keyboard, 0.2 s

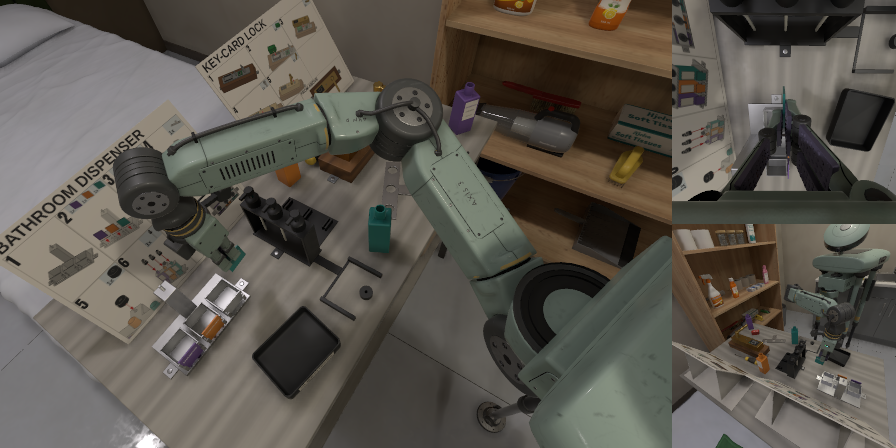R -257 582 323, 6 99 10, 84 0 -54, 2. Base. Camera 1509, -7 83 55, 100 9 0

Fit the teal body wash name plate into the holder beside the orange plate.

> a10 f24 s29 x2
